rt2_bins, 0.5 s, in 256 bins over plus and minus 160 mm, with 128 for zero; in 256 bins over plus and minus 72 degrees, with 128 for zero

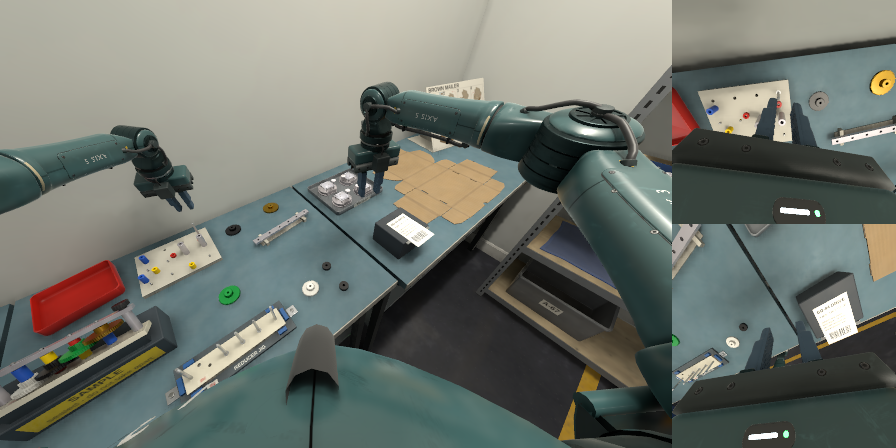R 582 -126 200, 0 0 -100, 29 -96 0, 33. L 638 393 132, 18 5 -98, 26 -97 0, 20. Base. Camera 110 -6 543, 71 -5 -70, -7 -100 0

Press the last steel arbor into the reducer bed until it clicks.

0 128 128 128 128 128 128 179 127 130 96 127 129 130 208 128 128 128
